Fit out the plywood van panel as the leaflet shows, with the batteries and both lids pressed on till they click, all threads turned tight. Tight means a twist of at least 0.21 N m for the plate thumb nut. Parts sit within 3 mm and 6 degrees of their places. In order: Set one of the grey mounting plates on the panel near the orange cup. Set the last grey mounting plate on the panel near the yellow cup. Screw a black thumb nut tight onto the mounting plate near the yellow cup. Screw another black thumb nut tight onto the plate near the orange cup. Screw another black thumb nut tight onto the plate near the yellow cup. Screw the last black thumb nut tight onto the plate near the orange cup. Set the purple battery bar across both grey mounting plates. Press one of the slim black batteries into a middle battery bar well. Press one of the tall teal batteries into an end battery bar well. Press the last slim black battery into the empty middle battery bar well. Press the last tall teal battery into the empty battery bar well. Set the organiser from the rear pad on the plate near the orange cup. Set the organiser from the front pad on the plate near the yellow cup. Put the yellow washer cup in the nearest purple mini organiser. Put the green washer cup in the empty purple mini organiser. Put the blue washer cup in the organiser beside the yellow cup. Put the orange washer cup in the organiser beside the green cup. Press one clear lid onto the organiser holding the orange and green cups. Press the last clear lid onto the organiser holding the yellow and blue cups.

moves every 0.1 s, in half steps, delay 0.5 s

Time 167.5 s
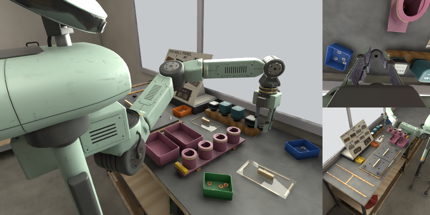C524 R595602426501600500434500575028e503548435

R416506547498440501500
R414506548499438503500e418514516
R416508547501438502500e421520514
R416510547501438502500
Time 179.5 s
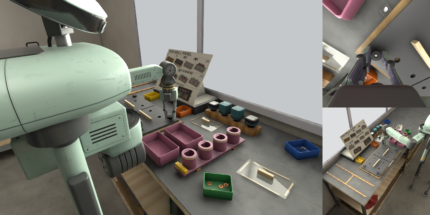C524 R503615475500600500413500549028e421564437

R499500498500614500500e499492498
R499500498500610500500
R499500498500610500500
R499500498500610500500
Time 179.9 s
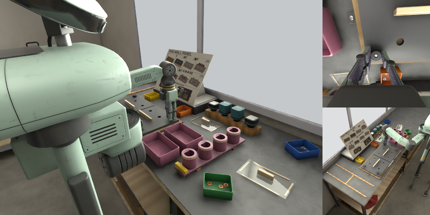C524 R503615475500600500468500595028e422569438

R499500498500612500500e501486497
R499500498500612500500
R499500498500612500500
R499500498500610500500
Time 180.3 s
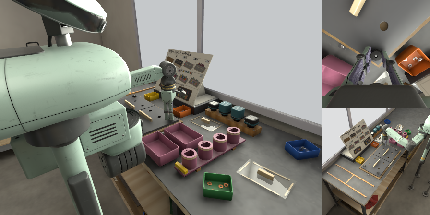C524 R503615475500600500549500587028e422569439

R499500498500612500500e499492498
R499500498500612500500e500476496
R499500498501604502500
R499500498500564500500
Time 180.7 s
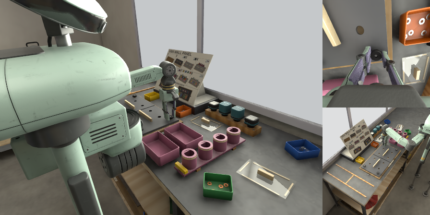C524 R503615475500600500598500522028e422569438

R497500499500524500500
hold
hold
R500500500500500500500
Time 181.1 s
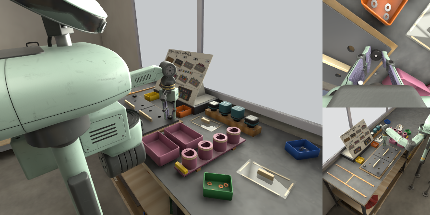C524 R503615475500600500582500443028e422568438

hold
hold
hold
R500500500500500500510
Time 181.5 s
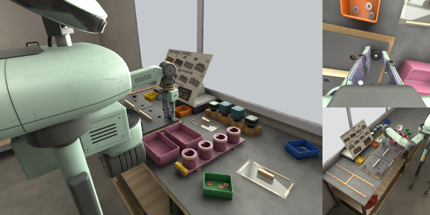C524 R503615475500600500569500428028e422569438

R500500500500500500509
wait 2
R500500500500496500500
R500500500500460500500
R498500501498416501500
R498500501498396501500
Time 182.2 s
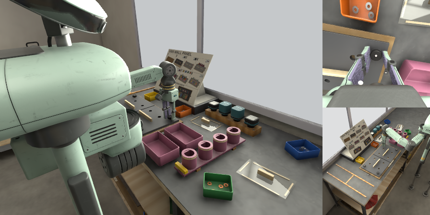C524 R503615475500600500569500428037e422569438

R499500498500392500500
R500500500500390500500
R500500500500388500500
R498500501500386500500
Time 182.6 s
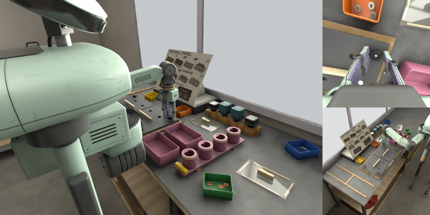C524 R503615475500600500588500453037e422567438

R500500500500390500500
R500500500500390500500
R500500500500390500500
R500500500500390500500
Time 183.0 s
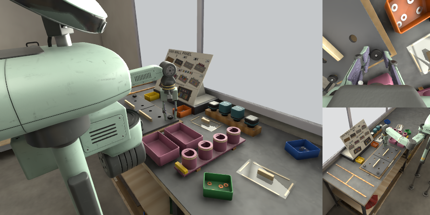C524 R503615475500600500597500524037e422562437

R500500500500388500500
R500500500500392500500e499496498
R500500500500390500500
R500500500500390500500e501504502
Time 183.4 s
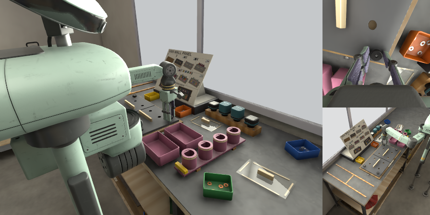C524 R503616475500600500548500588037e422557435

R500498500500390500500e499508503
R500500500500390500500
R500500500500388500500e500502500
R499500498500390500500e501504502
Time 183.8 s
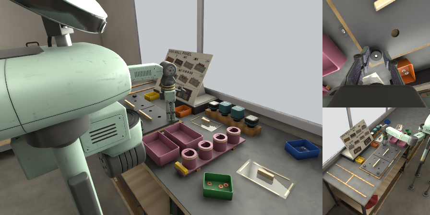C524 R503616475500600500467500594037e422554434

R500502500500388500500e500500500
R500500500501390502500e501504502
R500500500500390500500
R500500500500388500500e501502502
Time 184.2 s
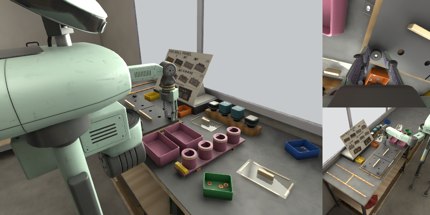C524 R503615475500600500408500539037e422554434

R500498500500394500500e499506503
R500500500500428500500
R500500500500472500500
R500500500500494500500
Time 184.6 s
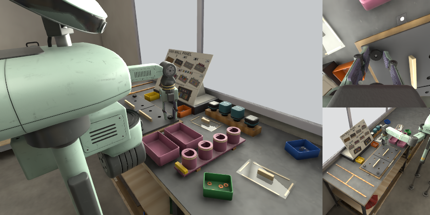C524 R503616475500600500410500457037e422554434

hold
R500500500500500500487
hold
hold
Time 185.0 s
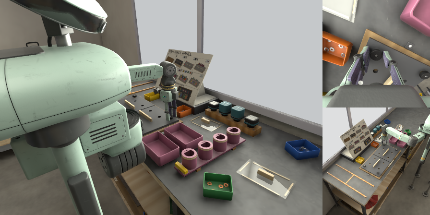C524 R503615475500600500454500411037e422554434

hold
hold
hold
R500500500500504500493
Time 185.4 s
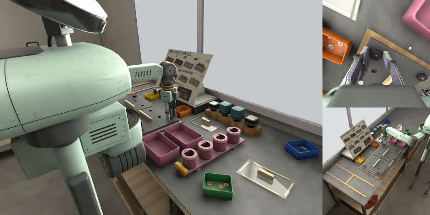C524 R503615475500600500454500411033e422554434

R500500500500538500504
R500500500500582500500
R500500500500604500500
R500500500500610500500
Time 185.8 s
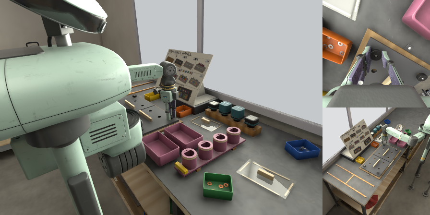C524 R503615475500600500454500411028e422554434

R500500500500612500500
R500500500500612500500e499532509
R500500500500610500500
R499500498500610500500
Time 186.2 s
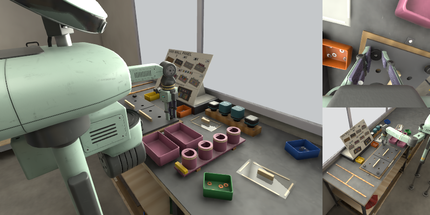C524 R503615475500600500423500436028e422557435

R499500498500612500500
R499500498500610500500
R499500498500610500500
R499500498498612501500
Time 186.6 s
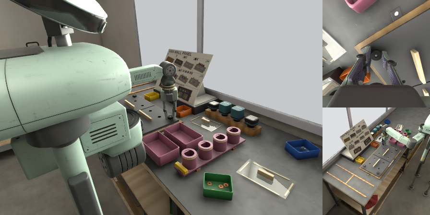C524 R503615475500600500401500515028e421564437

R499500498498612501500e501506502
R499500498500610500500e499490498
R499500498500610500500
R497500499500610500500
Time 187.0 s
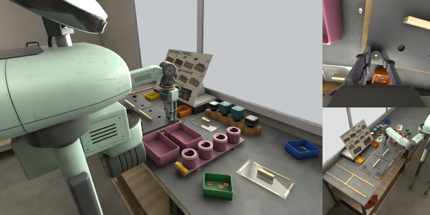C524 R503616475500600500454500589028e422568438

R497500499500610500500
R497500499501612502500e498486496
R497500499501614502500
R498500501500610500500
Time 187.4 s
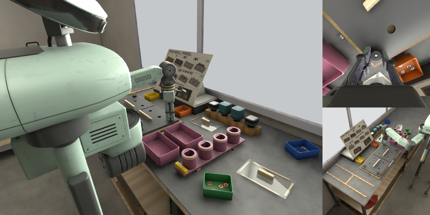C524 R503616475500600500526500597028e422569438

R498500501500610500500
R498500501500612500500e498486496
R498500501500610500500e498478494
R498500501500608500500
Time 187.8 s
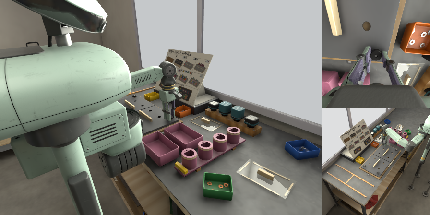C524 R503616475500600500589500545028e422569438

R498500501500572500500
R498500501500528500500
hold
hold
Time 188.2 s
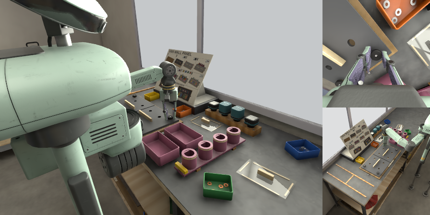C524 R503616475500600500593500464028e422568438

R500500500500498500510
R500500500500498500509
hold
hold
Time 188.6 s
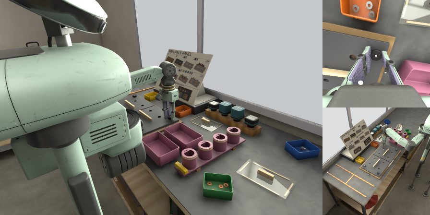C524 R503616475500600500569500428028e422570439

R500500500500496500500
R500500500500462500500
R500500500500418500500
R500500500500396500500
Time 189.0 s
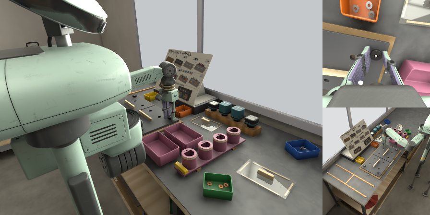C524 R503616475500600500570500428037e422570439

R500500500500390500500
R500500500500390500500
R500500500500388500500
R498500501500390500500
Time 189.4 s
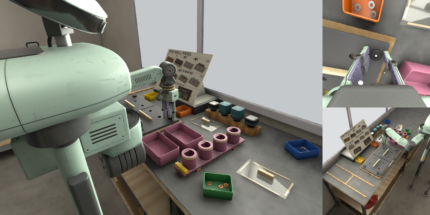C524 R503616475500600500583500444037e422568438

R498500501500390500500
R500500500500390500500
R500500500500388500500
R500500500500388500500
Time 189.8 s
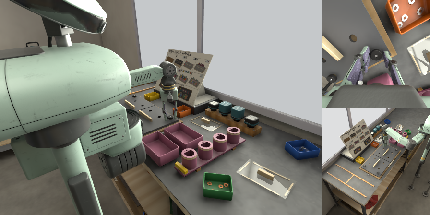C524 R503616475500600500597500524037e422563437

R500500500500390500500
R500500500500390500500e503486497
R500500500500388500500e499496498
R500500500500388500500
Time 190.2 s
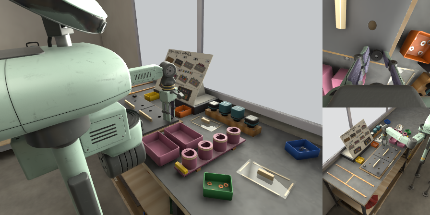C524 R503616475500600500547500588037e422558436

R500500500500388500500e501504502
R500498500500390500500
R500500500500388500500e500500500
R500500500501390502500e499508503
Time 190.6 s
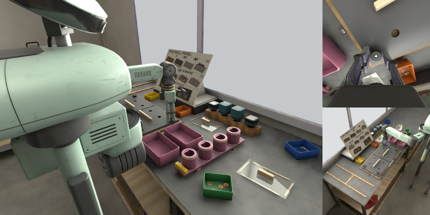C524 R503616475500600500467500594037e422554434

R502502499500388500500
R500500500500390500500e500500500
R500498500500390500500e498504501
R500500500500390500500e502494499
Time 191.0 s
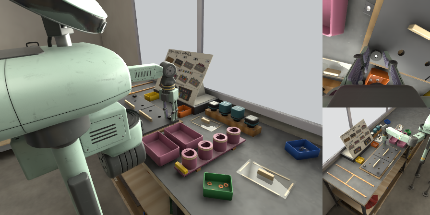C524 R503616475500600500407500538037e422553434

R500500500501392502500e501504502
R500500500500426500500
R500502500500472500500
hold
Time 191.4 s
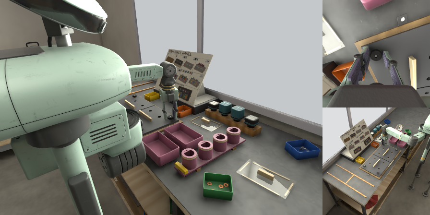C524 R503616475500600500410500456037e422554434

hold
R500500500500500500487
hold
hold
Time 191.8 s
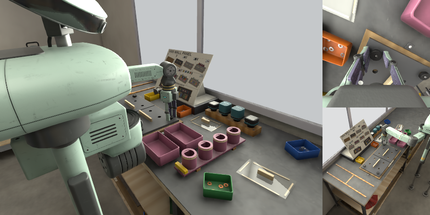C524 R503616475500600500454500411037e422554434

hold
hold
hold
R500500500500500500493
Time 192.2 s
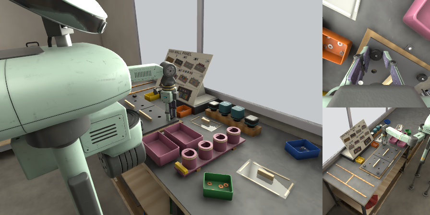C524 R503616475500600500455500411035e422554434

R500500500500500500504
R500500500500518500500
R500500500500562500500
R500500500500598500500e498530510
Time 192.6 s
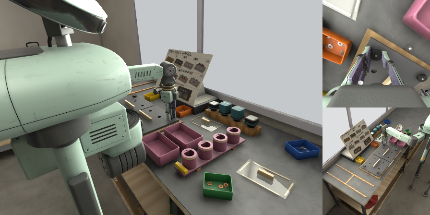C524 R503616475500600500455500411028e422554434

R500500500500608500500
R500500500500610500500
R500500500500612500500
R499500498498612501500
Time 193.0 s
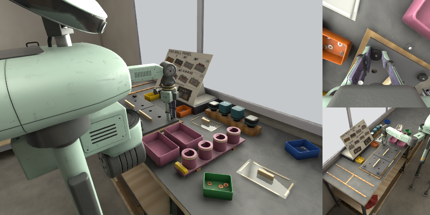C524 R503616475500600500445500417028e422556435

R499500498498612501500
R499500498500610500500
R499500498500612500500
R499500498500612500500
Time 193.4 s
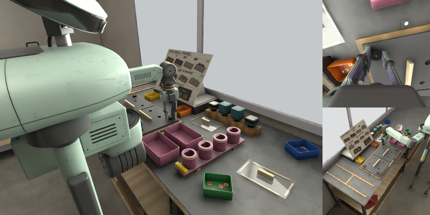C524 R503616475500600500401500483028e421562437

R499500498500612500500e502524506
R499500498500610500500
R499500498500612500500e499490498
R497500499500612500500
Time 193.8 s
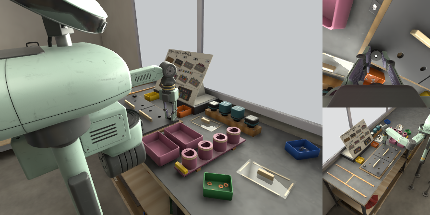C524 R503616475500600500422500562028e421567438

R497500499501612502500
R498500501501610502500
R500500500500610500500e499492498
R498500501500612500500e498486496
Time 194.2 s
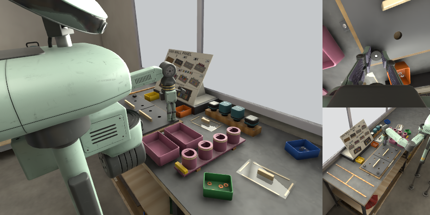C524 R503616475500600500494500600028e422569438

R498500501500612500500
R498500501500610500500
R500500500500610500500e500498500
R500500500500612500500e498484496
